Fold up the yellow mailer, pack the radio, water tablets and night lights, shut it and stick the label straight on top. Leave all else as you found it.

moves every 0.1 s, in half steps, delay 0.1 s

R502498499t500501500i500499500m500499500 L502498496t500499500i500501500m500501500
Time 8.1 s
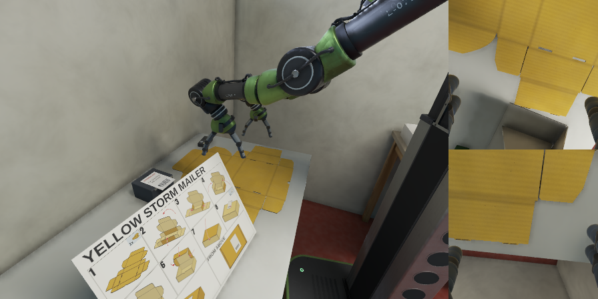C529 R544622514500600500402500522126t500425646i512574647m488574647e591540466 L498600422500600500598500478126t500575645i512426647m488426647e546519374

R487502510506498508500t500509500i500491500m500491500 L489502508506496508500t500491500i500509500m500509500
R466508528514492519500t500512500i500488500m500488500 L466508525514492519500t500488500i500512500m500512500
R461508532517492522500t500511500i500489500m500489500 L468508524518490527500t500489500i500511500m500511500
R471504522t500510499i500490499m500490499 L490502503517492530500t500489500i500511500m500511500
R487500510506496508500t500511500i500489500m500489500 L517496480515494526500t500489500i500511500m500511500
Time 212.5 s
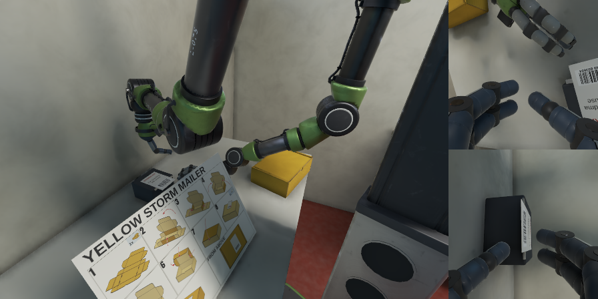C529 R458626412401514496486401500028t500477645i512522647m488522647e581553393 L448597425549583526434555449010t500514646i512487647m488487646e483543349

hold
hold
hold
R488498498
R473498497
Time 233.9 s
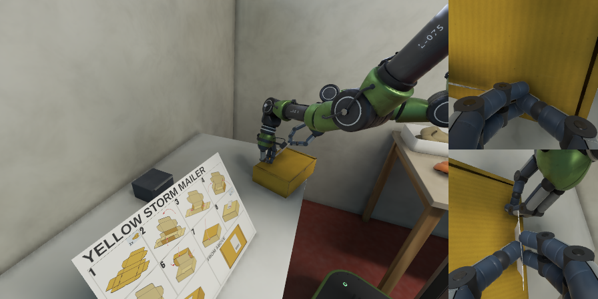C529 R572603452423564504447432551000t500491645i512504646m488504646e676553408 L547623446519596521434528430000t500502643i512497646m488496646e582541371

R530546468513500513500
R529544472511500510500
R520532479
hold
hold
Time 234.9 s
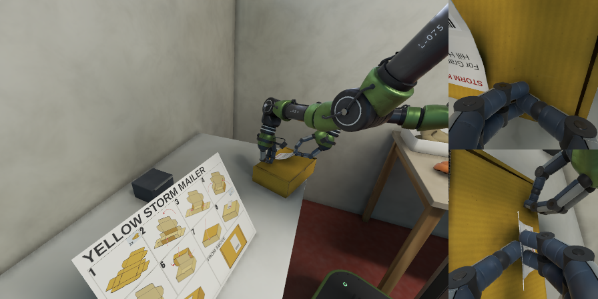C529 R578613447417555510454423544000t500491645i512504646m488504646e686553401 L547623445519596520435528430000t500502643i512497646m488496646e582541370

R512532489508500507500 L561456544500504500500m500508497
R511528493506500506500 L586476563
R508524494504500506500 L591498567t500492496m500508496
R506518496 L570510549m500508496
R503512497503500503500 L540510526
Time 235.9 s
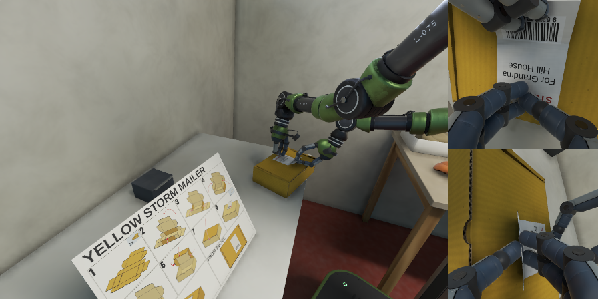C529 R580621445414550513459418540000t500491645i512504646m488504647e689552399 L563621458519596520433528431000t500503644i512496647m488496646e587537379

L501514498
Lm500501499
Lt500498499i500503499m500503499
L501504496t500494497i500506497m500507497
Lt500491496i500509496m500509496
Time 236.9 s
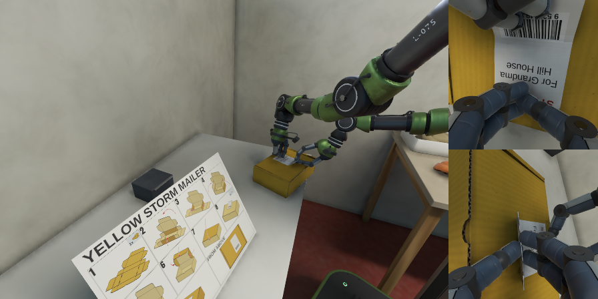C529 R580621445414550513459418540000t500491645i512504646m488504647e689552399 L563623458519596520433528431000t500502643i512497646m488496646e586536380

Rt500497500i500503500m500503500
Rt500496499i500504499m500504499
Rt500492500i500510500m500511500 Lt500494497i500507497m500507497
Rt500491500 Lt500501501i500501500m500501500
Rt500491500 Lt500502501
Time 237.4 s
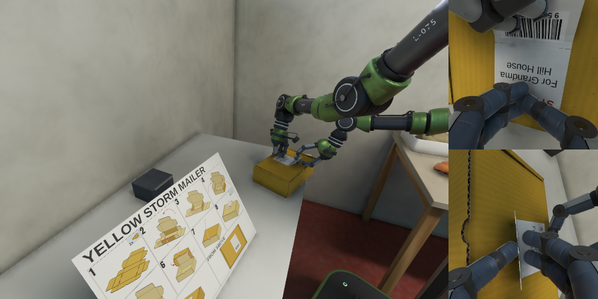C529 R580620445414549513459418540005t500487645i512509646m488508646e689552399 L563623458519596520433528431000t500502643i512497646m488497645e586536380

Rt500492500 Lt500499500i500502499m500502499
Rt500493501 Lt500495497i500506497m500506497
Rt500493501 Lt500491496i500509496m500509496
Li500510496
R503504497
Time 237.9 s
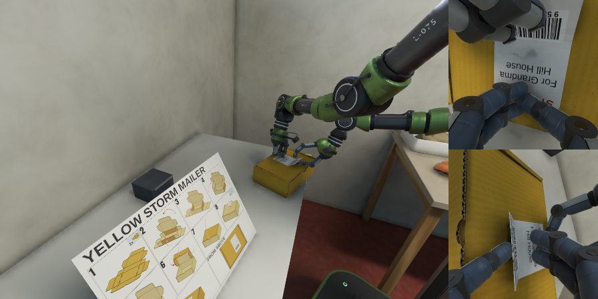C529 R580620445414550513459418540018t500481645i512516647m488516647e689552399 L563623458519596520433528431000t500502643i512497646m488496646e586536381

Li500509496
R503504497 Lt500493497i500508496m500508497
Rt500495502
R503502497 Lt500494497
R506502496 Lt500495497i500507497m500507497
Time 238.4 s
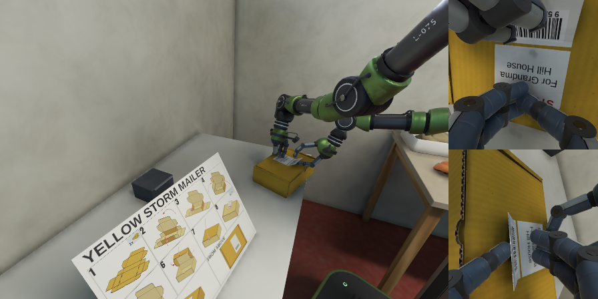C529 R580620445414550513458418540019t500480645i512516647m488516647e689552399 L563623458519596520433528431000t500501643i512497646m488497646e586536381

Lt500499500i500503499m500503499
R504504495t500497501 Lt500502501i500501500m500501500
R504504493t500498501 Lt500499500i500503499m500502499
R506504494t500499500 Lt500496498i500505497m500505498
R506502494 Lt500494497i500507496m500507497
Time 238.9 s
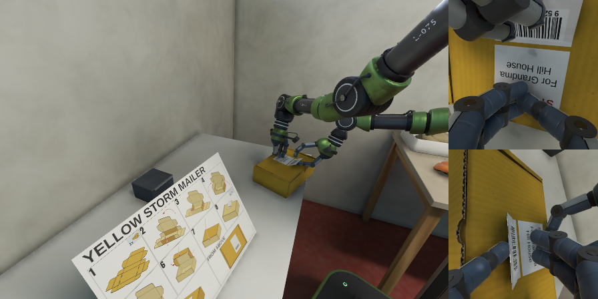C529 R580620445414550513459418540020t500478646i512516647m488516647e689552399 L563623458519596520433528431000t500502644i512497647m488496646e586536380

R507502492t500499500 Lt500493497i500508496
Rt500499500 Lt500492496i500509496m500509496
R508502490
Rt500500499 Lt500493497i500508497m500508497
R510502491
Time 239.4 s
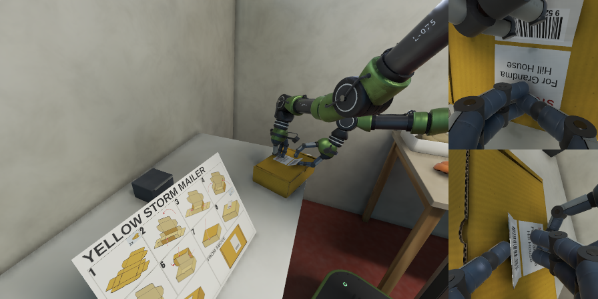C529 R580620445414549513459418539020t500479646i512516647m488516647e690552398 L563623458519596520433528431000t500501643i512497646m488497646e586536380

Lt500494497
R510500491t500500499 Lt500495498i500506497m500506498
R510500491 Lt500496498i500505497m500505498
R510500491 Lt500498499i500504498m500504498
R510500491 Lt500496498i500506498m500506498
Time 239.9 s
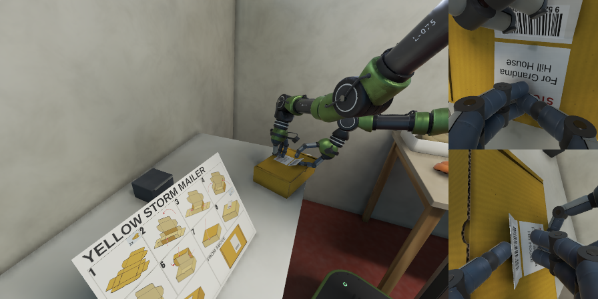C529 R581620444414549513459418539019t500480645i512516647m488516647e691552398 L563623458519596520433528431000t500502644i512497646m488497646e586536380

R510500489t500501500 Lt500494497i500507497m500507497
R513500487
R513498487 Lt500495497m500506497
R513498487t500501499 Lt500494497
R513498487 Li500507497m500507497
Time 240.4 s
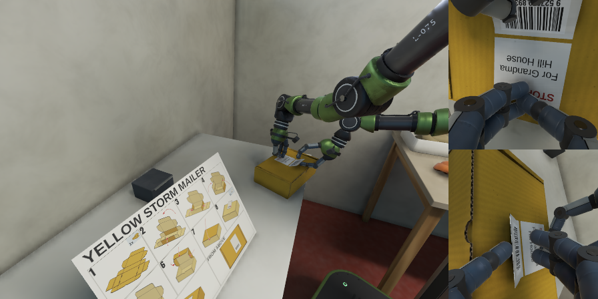C529 R583620442414549513459418539019t500480646i512516647m488516647e692552397 L563623458519596520433528431000t500502643i512497646m488497646e586536380

R513498486 Lt500492496i500508496m500508496
R514498484
R511498487t500502500
Lt500492496
hold
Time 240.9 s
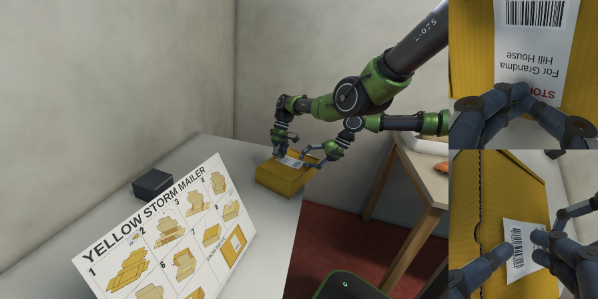C529 R585619440414550513459418540017t500482645i512516647m488516647e695551395 L563623458519596520433528431000t500501643i512498646m488497645e586536381

R501498498
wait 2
R507498492
R517496487 L499500496
R534492474 L499490496
R549490462 L505480491
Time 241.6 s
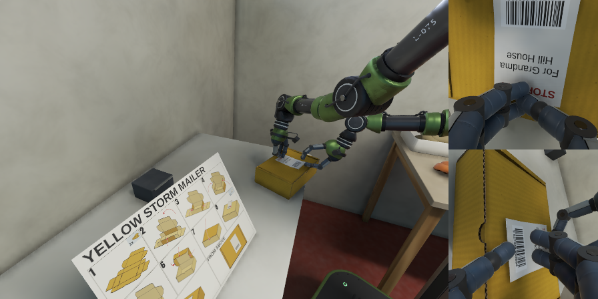C529 R587619439414550513459418540016t500483645i512516647m488516647e696551395 L563623458519596520433528431000t500501643i512498646m488497645e586536380

R555496457 L532476469
R554508459501500503500 L557480443
R548522466504500506500 L560496440
R539536473508500509500 L545512454
R527546482513500513500 L523520476
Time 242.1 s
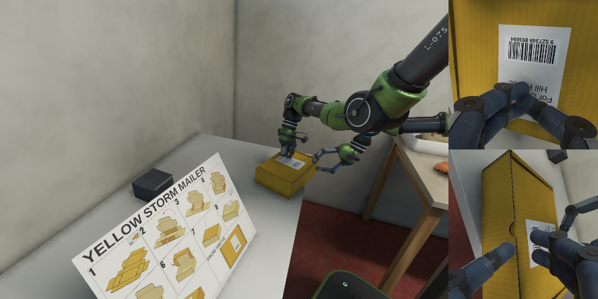C529 R597620432413548513460417539016t500483645i512516647m488516647e706548389 L571620451519596520433527431000t500501643i512498646m488497645e591542371

R516550491514500513500 L510522491t500494497i500506497m500506497
R510552495516500516500 L503516497t500501501i500501500m500501500
R508552496516500516500 L501506498t500502501i500500501m500500501
R506552496516500516500 L501488498i500501500
R506548496514500513500 L504476493t500498499i500504498m500503499
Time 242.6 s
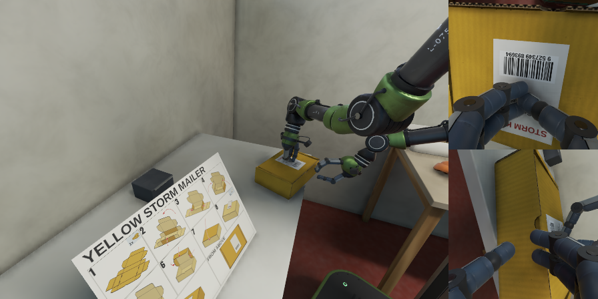C529 R599630430409537518469410530016t500483645i512516647m488516647e708548388 L573623449519596520433528431000t500503644i512496647m488496646e592543368

R505534498511502510500 L523468476t500495497i500506497m500506497
L541470459t500494497i500506497
L542490457t500492496i500508496m500508496
L532510467t500491496m500508496
L519526481i500508496
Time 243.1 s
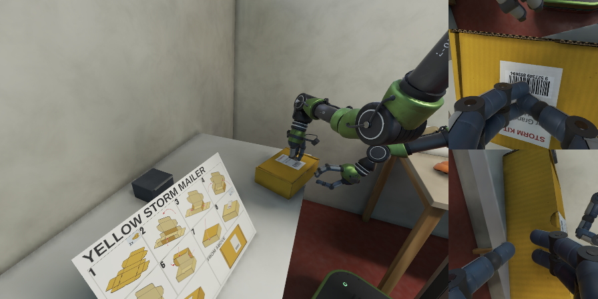C529 R600635430407531520474407525016t500483645i512516647m488516647e706548390 L578619444519596520433527431000t500502643i512498646m488497646e595547362

L508532490
L504524495t500496499i500505498m500505498
L501514498t500502501i500500499m500500499
L501504498t500503501i500499500m500499500
Lt500501500i500501499m500501500
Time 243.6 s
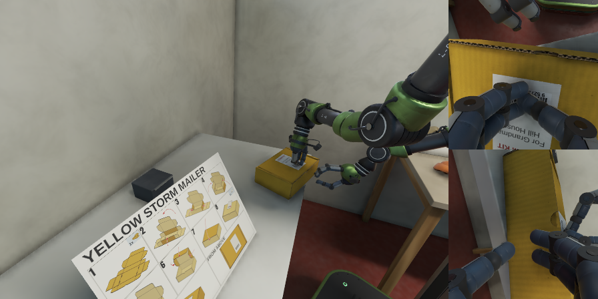C529 R600636430407531520474407525016t500483645i512516647m488516647e706548390 L580624442519596520433528431000t500502644i512497646m488497646e595547360

Lt500495497i500507497m500506497
Lt500491496i500509496m500509496
L501494496t500494497i500507497m500506497
L501478496t500507501i500494500m500495500
R496500501 L495456490t500519503i500481501m500484501
R491498508 L482434477t500521502i500483500m500478501
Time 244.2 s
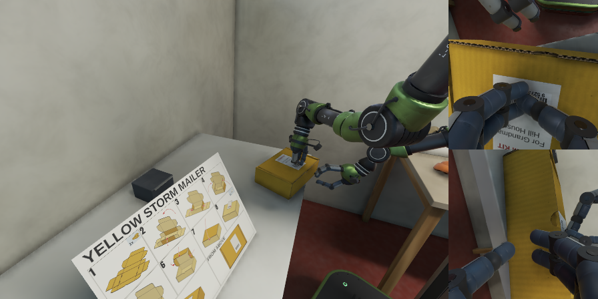C529 R600636430407531520474407525016t500483645i512516647m488516647e706548390 L580623442519596520433528431000t500502643i512497646m488496646e595547360

R485498514 L465428459t500520502i500482501
R481498519 L449434440
R476500519 L436444427
R476500519 L430452419i500497500
R478500520 L427454416
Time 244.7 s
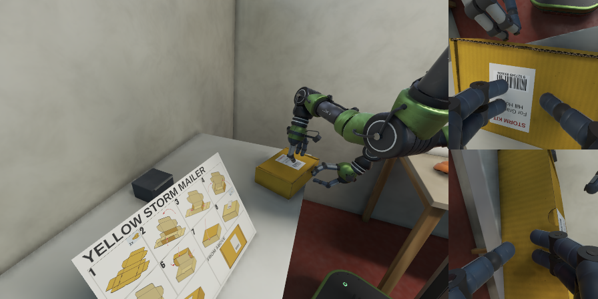C529 R597635433407531520475407525016t500483645i512516647m488516647e703549391 L572610434519596520433528431034t500526646i512475647m488475647e595550352

R476498521 L427456416
R475498523 L439462431
R475498525 L462476455
R475500523
R481500519m500502500
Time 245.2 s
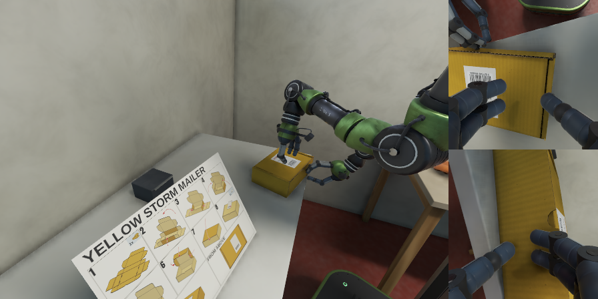C529 R592635438407531520474407525016t500483645i512516647m488515646e698551393 L559602420519596520434528431035t500527646i512474647m488474647e595552342

R485500512
R494500506
hold
R500498500m500502501
hold
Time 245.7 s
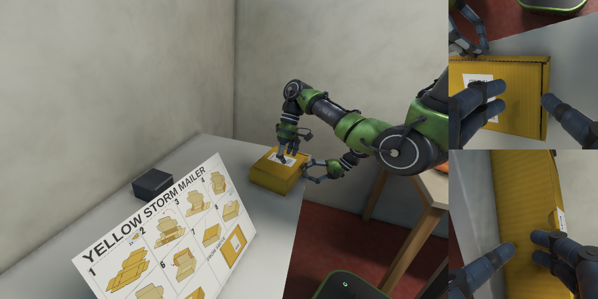C529 R589636440407531520474407525016t500483645i512516647m488516646e695551395 L559602419519596520433528431035t500527646i512474647m488474647e595552342

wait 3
R500498500
hold
hold
R511492493t500497501i500504500m500505501
R526484486t500490501i500510500m500513501
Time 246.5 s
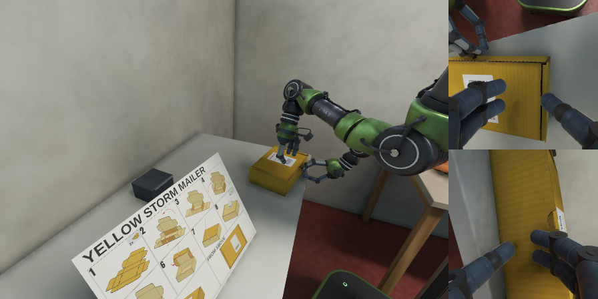C529 R589635441407531520474407525016t500483645i512516647m488516646e695551395 L559602419519596520433528431035t500527646i512474647m488474647e595552342

R546470476m500513500
R561452470t500493500m500507500
R565436471m500501499
R562424474
R555414481
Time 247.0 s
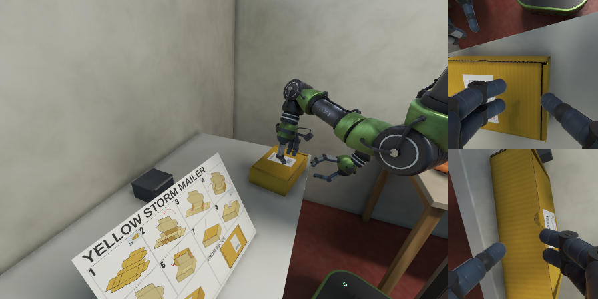C529 R599627436407531520474407525036t500473646i512525647m488527647e704549388 L559602419519596520433528431035t500527646i512474647m488474647e595552342

R546414484m500499500
R531436489
R517464493
hold
hold
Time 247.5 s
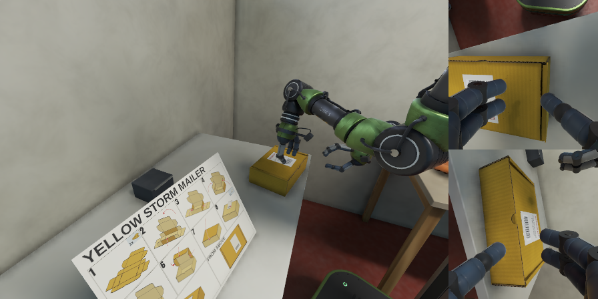C529 R606614434407531520474407525036t500473646i512526647m488526647e713543378 L559602419519596520433528431035t500527646i512474647m488474647e595552342

hold
hold
hold
hold
hold
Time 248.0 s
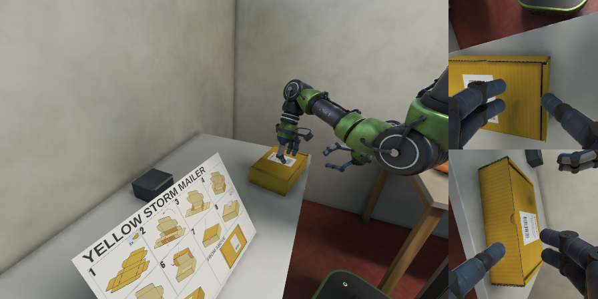C529 R607614434407531520474407525036t500473646i512526647m488526647e714543377 L559602419519596520433528431035t500527646i512474647m488474647e595552342

hold
hold
hold
hold
hold
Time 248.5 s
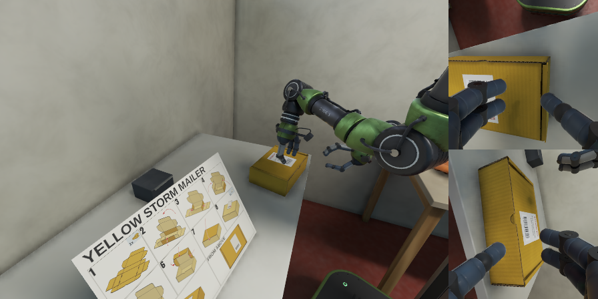C529 R607614434407531520474407525036t500473646i512526647m488526647e714543377 L559602419519596520433528431035t500527646i512474647m488474647e595552342

done
